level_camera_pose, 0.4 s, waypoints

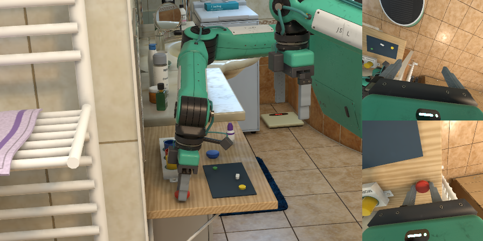R -29 643 1318, -17 99 -1, 8 0 -100, 35. L 209 381 1167, 0 100 0, 23 0 -97, 110. Camera 661, -2 33 94, 100 5 0
R493661580483599499508500400035 L552595542500600500523500403110

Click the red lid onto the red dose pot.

R491648589484599499507500400029
